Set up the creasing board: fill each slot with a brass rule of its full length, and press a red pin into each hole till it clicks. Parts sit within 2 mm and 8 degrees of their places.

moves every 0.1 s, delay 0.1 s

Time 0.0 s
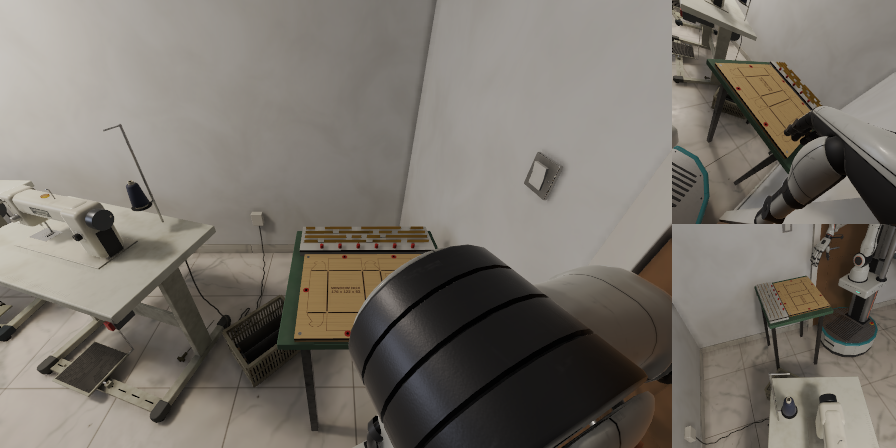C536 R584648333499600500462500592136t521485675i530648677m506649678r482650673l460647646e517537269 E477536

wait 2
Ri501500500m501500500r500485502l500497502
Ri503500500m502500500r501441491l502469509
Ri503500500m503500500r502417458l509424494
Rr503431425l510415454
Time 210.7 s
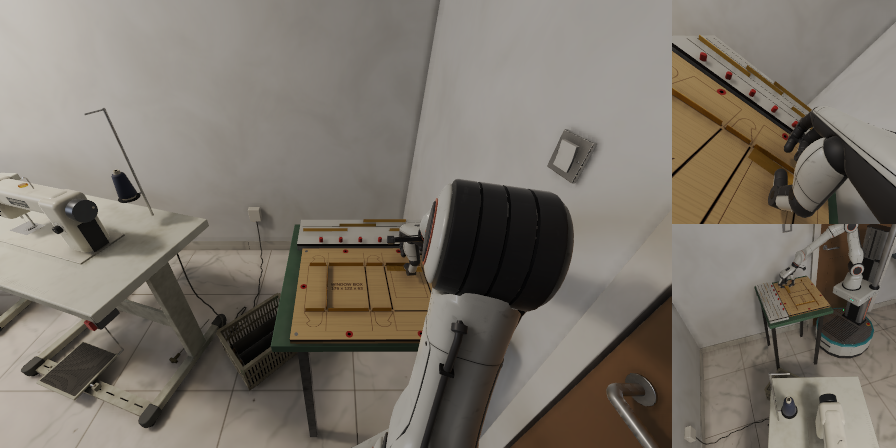C536 R553662418500600503499497600019t524538654i524596656m509561606r486557594l469555585e532542300 E477536

hold
hold
hold
R499499499
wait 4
R500502499
R500504499
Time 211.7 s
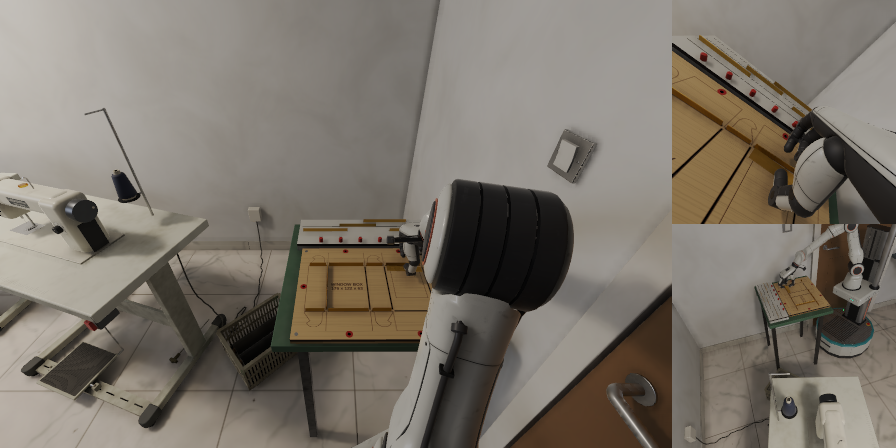C536 R553663418500600503499497600019t524538654i524596656m509561606r486557594l469555585e532542301 E477536

R500505500
R500505500
R500505499
R500504499
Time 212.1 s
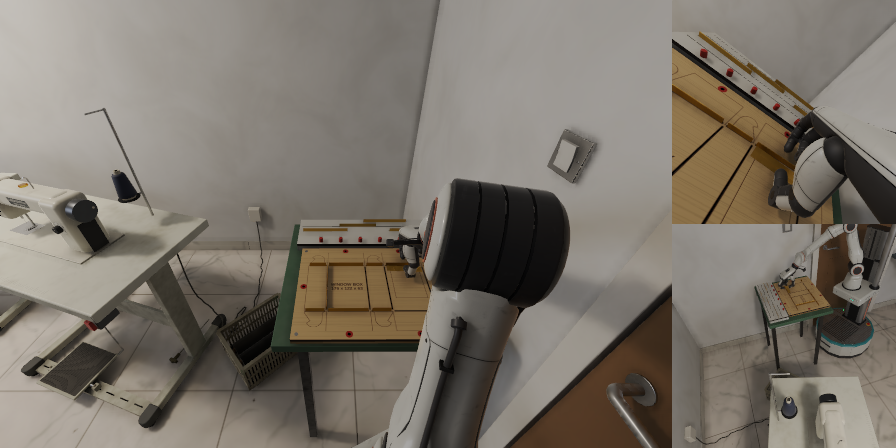C536 R553665418500600503499497600019t524538654i524596656m509561606r486557594l469555585e532543302 E477536

R500502499
R499502499
R500502499
R500502500
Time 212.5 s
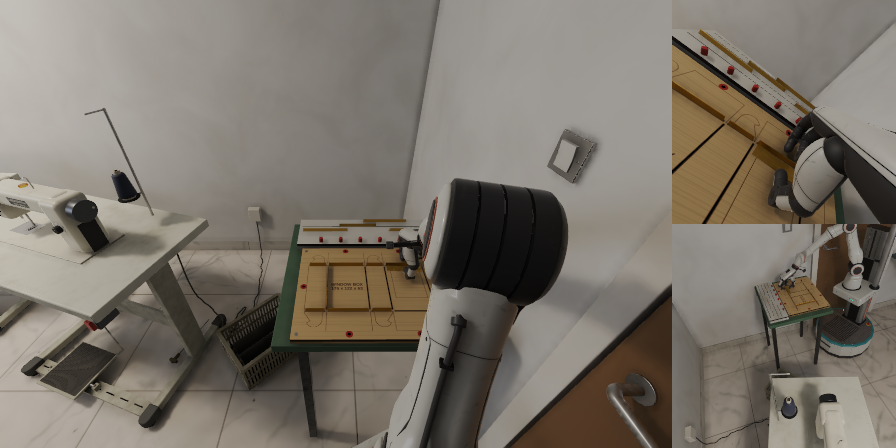C536 R553667418500600503499497600019t524538654i524596656m509561606r486557594l469555585e532543302 E477536

R500502500
R499502500
R500502499
R500499499
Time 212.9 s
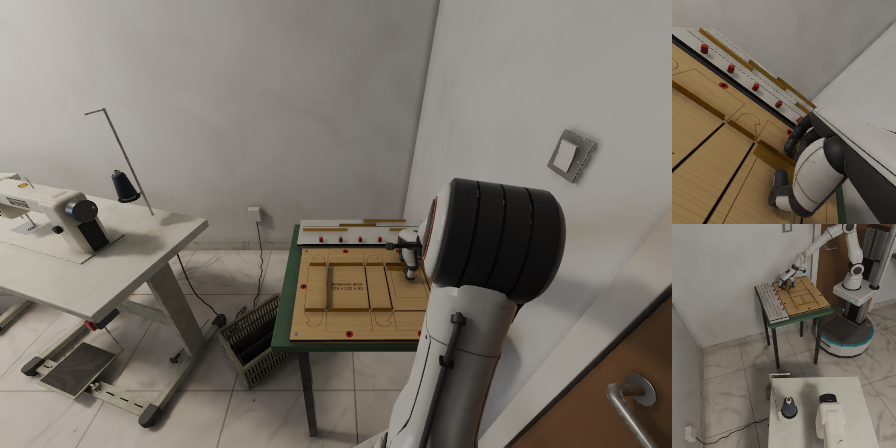C536 R553667418500600503499497600019t524538654i524595656m509561606r486557594l469555585e533543303 E477536

Rt500500501
hold
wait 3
R499500501
R500500502
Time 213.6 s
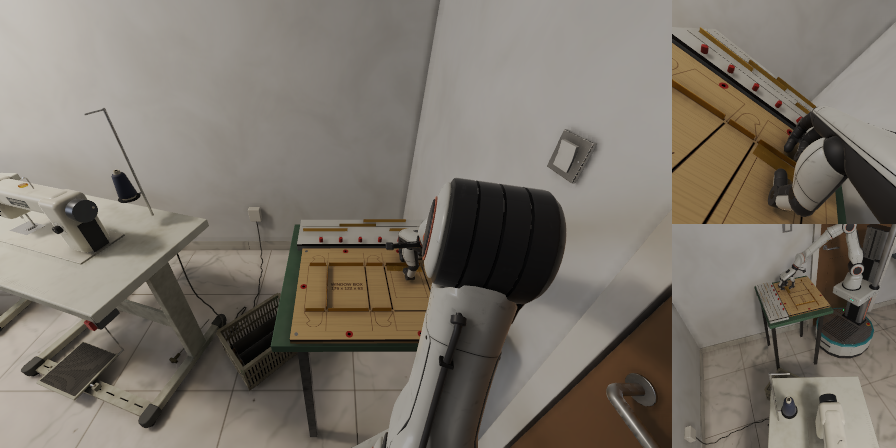C536 R553667418500600503499497600019t524538655i524596656m509561606r486557594l469555585e533543303 E477536

R500501503
R500501503
R499500503
R499500503
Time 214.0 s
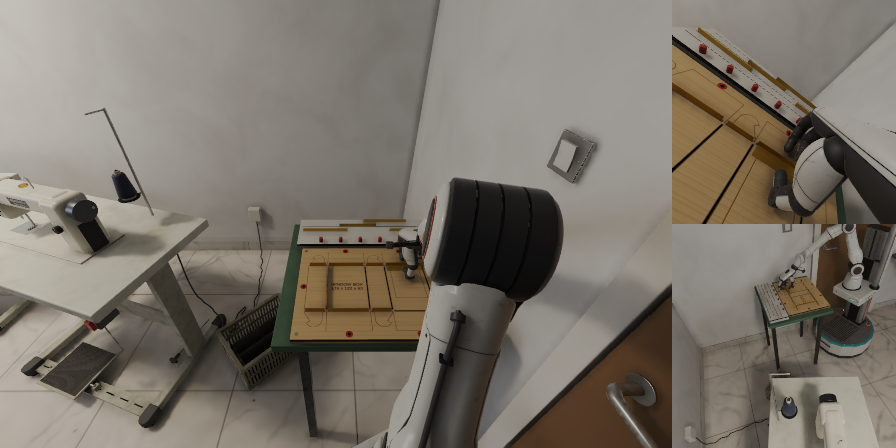C536 R553667419500600503499497600020t524538655i524596656m509561606r486557594l469555585e533544304 E477536

R499501503
R500501502
R500501502
hold
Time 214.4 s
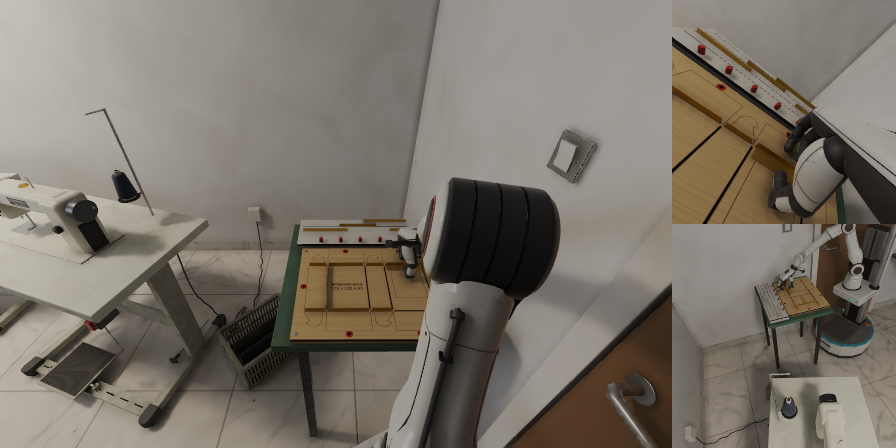C536 R553667420500600503499497600022t524536655i524596656m509561606r486557594l469555585e533544305 E477536

Rt501503499
Rt501504499
Rt501505499
hold
R500500502t501506500
hold
Rt501507500
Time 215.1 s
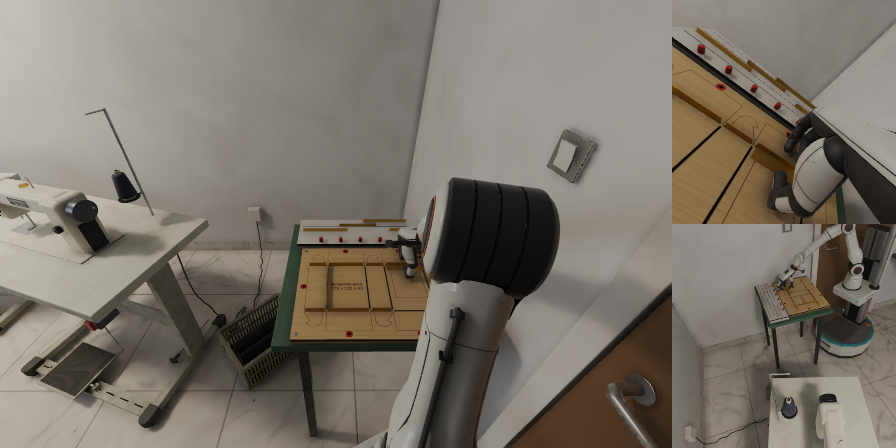C536 R553667421500600503499497600022t524535655i524596656m509561606r486557594l469555585e533544305 E477536

Rt501508499
hold
hold
R499500500t501509498
R499500499
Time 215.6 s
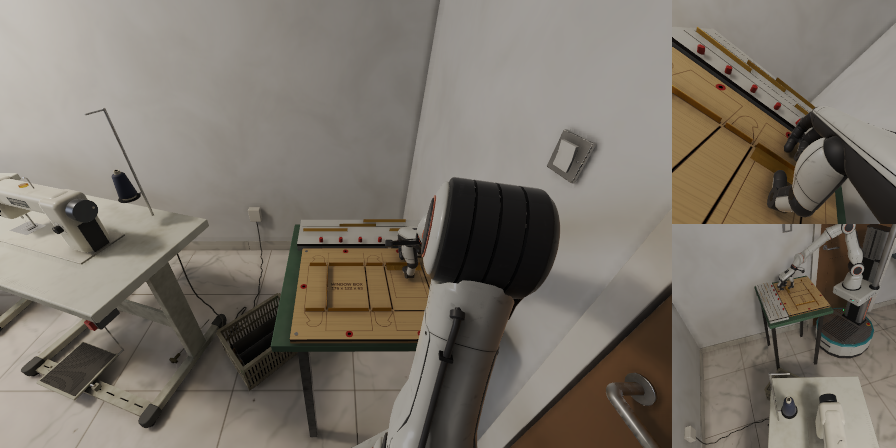C536 R553667421500600503499497600022t524536655i524596656m509561606r486557594l469555585e533544305 E477536

R500499500
R500498501
R500497501t501507498
R500497501
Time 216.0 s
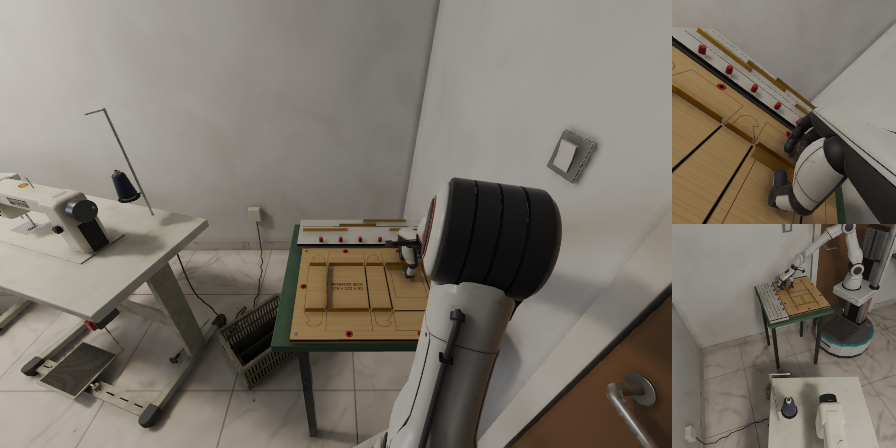C536 R553667420500600503499497600019t524538655i524596656m509561606r486557594l469555585e533544304 E477536

Rt501507497
hold
hold
R500497502
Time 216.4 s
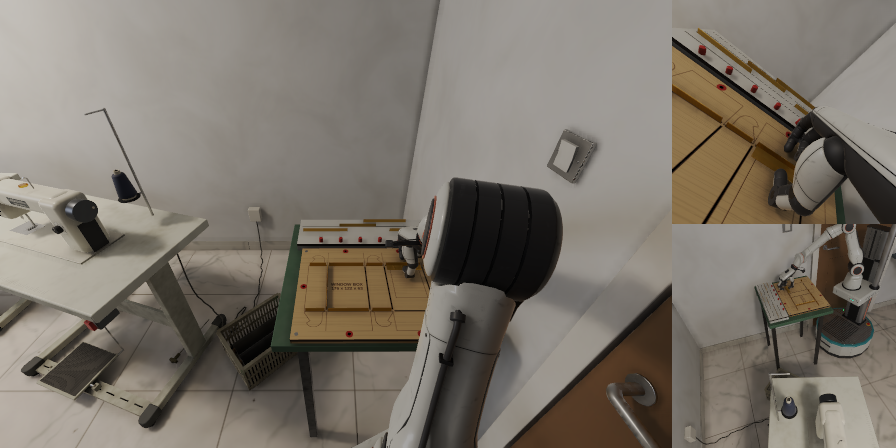C536 R553667420500600503499497600019t524538655i524596656m509561606r486557594l469555585e533543304 E477536

R500496502
R500496502
R500496503
R500495503t501506497
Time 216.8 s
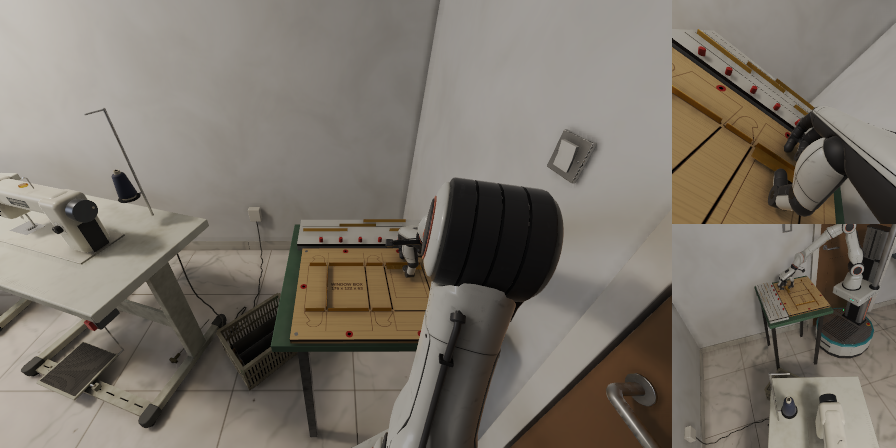C536 R553666420500600503499497600019t524538655i524596656m509561606r486557594l469555585e533543304 E477536

R500495503
R500496503
R499497503
R499499504
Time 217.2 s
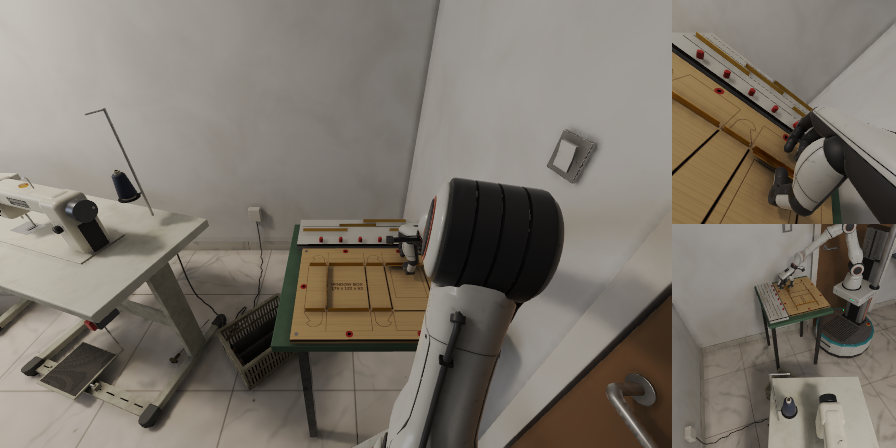C536 R553664421500600503499497600015t525542652i524596656m509561606r486557594l469555585e533543304 E477536

R500500504t500500501
R500499504t499496502
R500499504t499495502
R500500503t499495501
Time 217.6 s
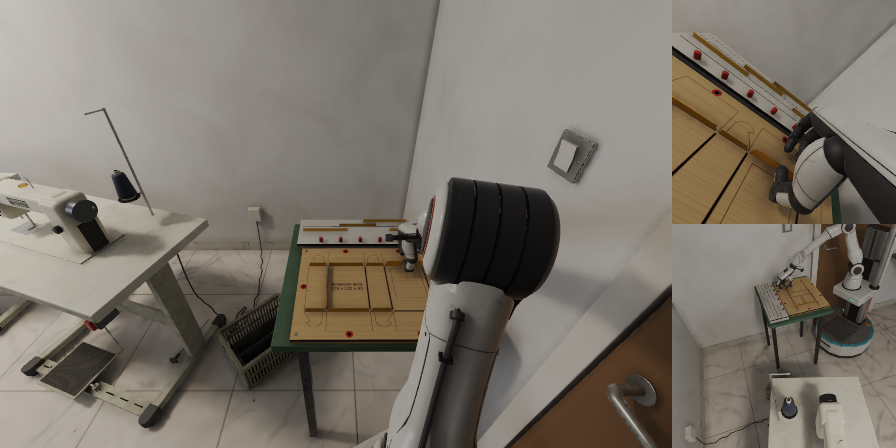C536 R553664422500600503499497600015t525542653i524596656m509561606r486557594l469555585e533544305 E477536

R500500503
hold
R500500500
hold
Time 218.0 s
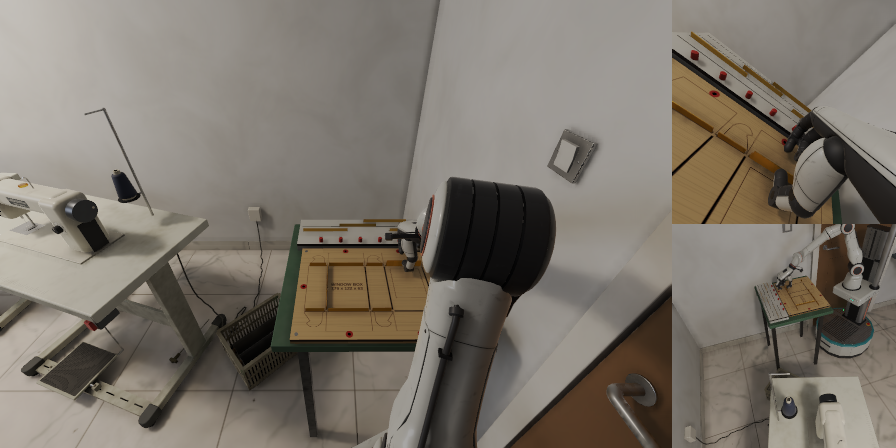C536 R553665424500600503499497600019t524538654i524596656m509561606r486557594l469555585e533544306 E477536

hold
hold
R500498498
R500496495
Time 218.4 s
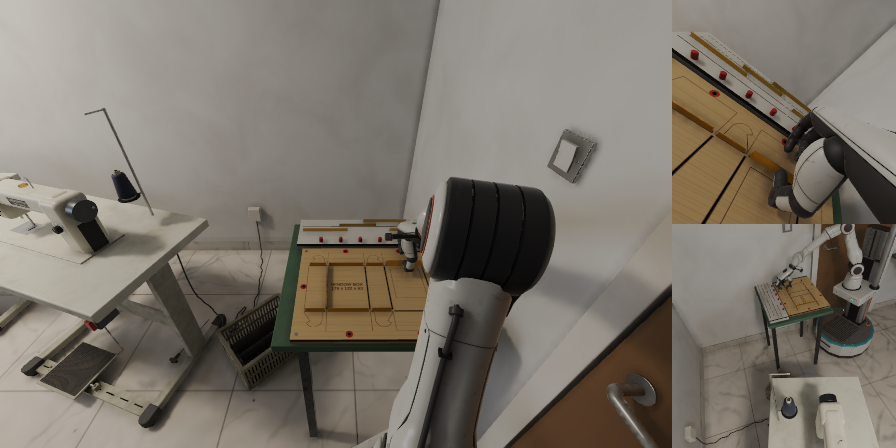C536 R553665424500600503499497600019t524538654i524596656m509561606r486557594l469555585e533544306 E477536

R500493494
R500486495
R500480497
R500477498
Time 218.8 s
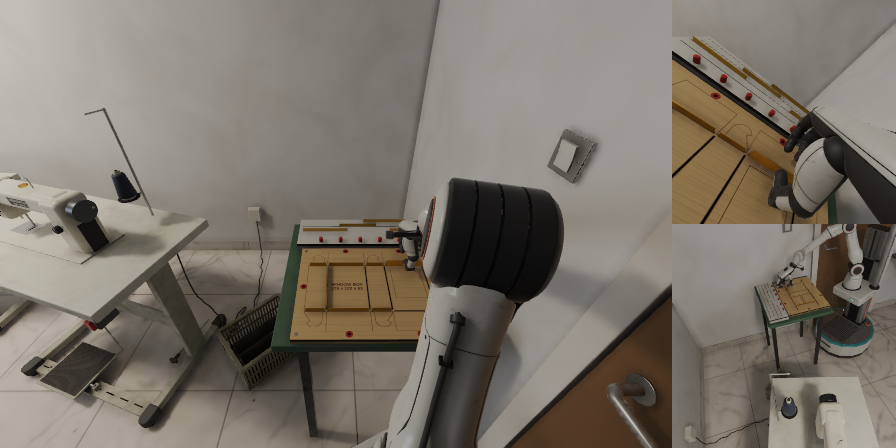C536 R553661422500600503499497600020t524538654i524596656m509561606r486557594l469555585e532543303 E477536

R500478499
R499486499
hold
hold
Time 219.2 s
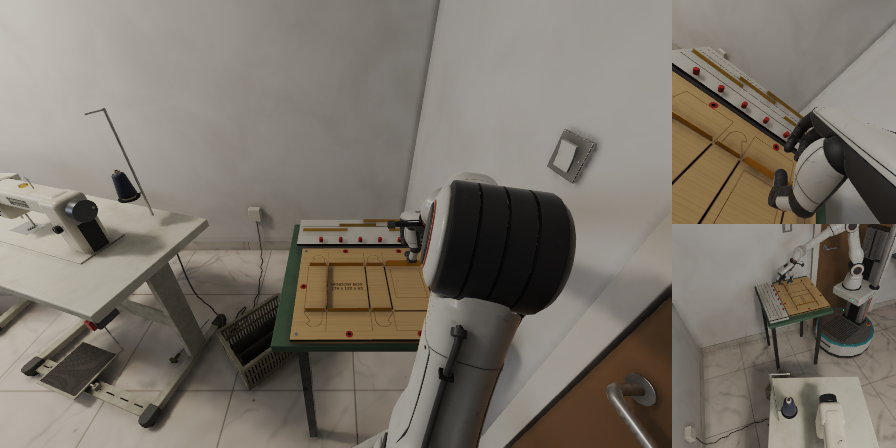C536 R553653422500600503499497600020t524538654i524596656m509561606r486557594l469555585e531542299 E477536

hold
hold
R500499499t500497506i499506508m499500506
Rt501487517i500522519m498504528
Rt500464522i504540520m498533558
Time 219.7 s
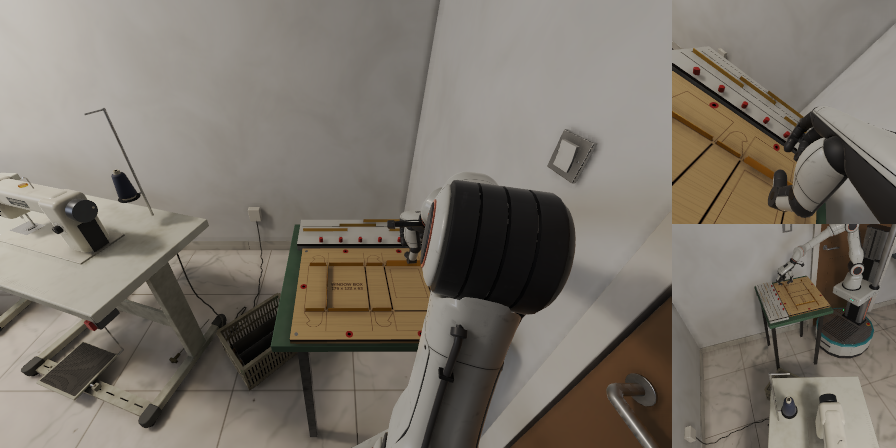C536 R553653422500600503499497600024t524535658i524600662m508561610r486557594l469555585e531542299 E477536

Rt501457515i506539511m499576562
Rt499466504i508526501m501571539
Rt498483498i506507499m502545510
Rt497492498i504504499m502522500
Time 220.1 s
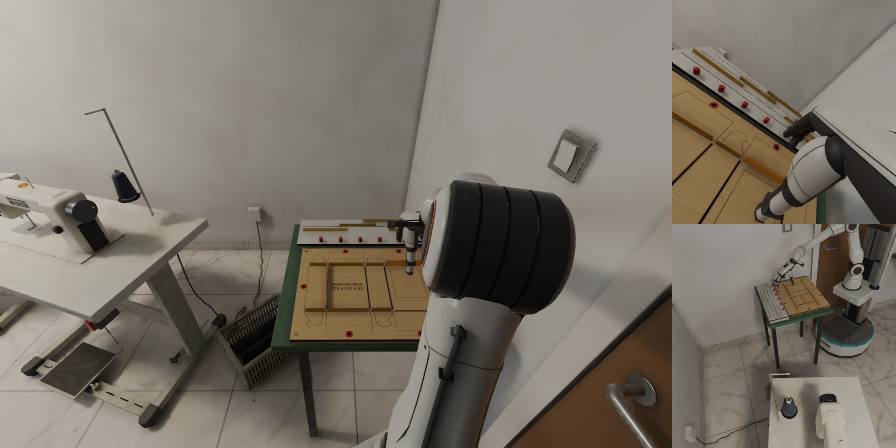C536 R553653422500600503499497600130t523488677i532643679m508637678r486557594l469555585e531542299 E477536

hold
hold
hold
Rt500509502i500495501m500496500
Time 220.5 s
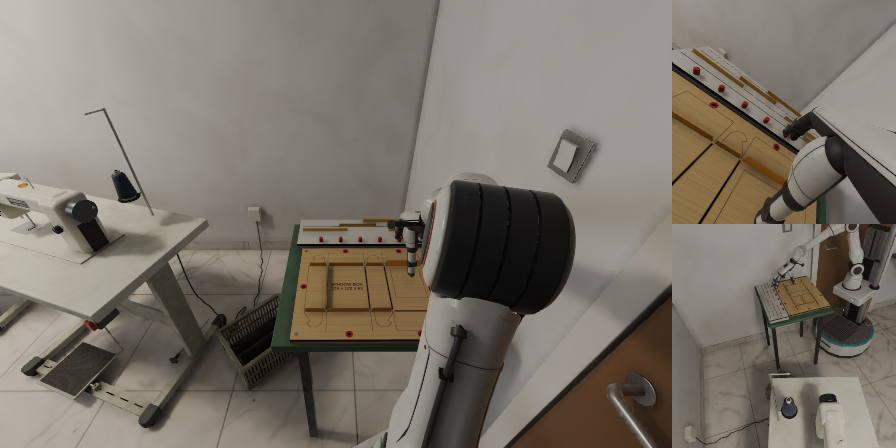C536 R553653422500600503499497600136t521484675i533648677m509649678r486557594l469555585e531542299 E477536

Rt500515502i500489501m500490500
Rt500515501i500489500m500489500
Rt500510500m500489500
Rt500509500i500493499m500489500
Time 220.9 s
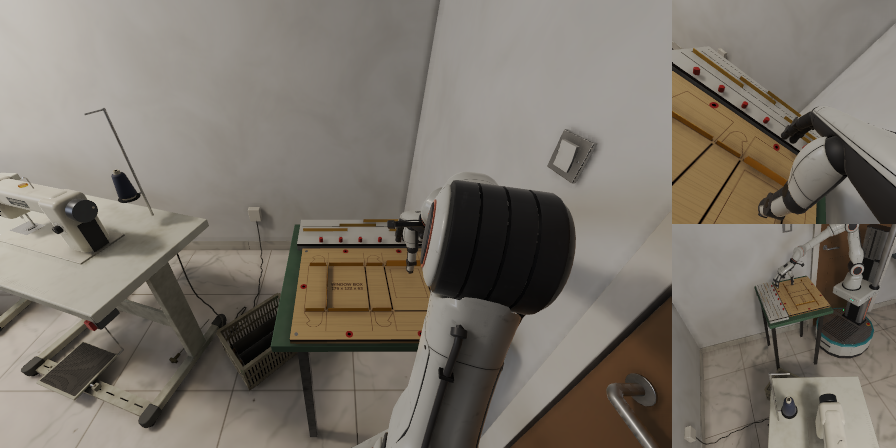C536 R553653422500600503499497600115t522500677i533635679m509638678r486557594l469555585e531542299 E477536

Rt500511500i500489500m500489500
Rt500511500i500488500m500488500
Rt500509500i500489500m500488500
Rt500508500i500489500m500488500
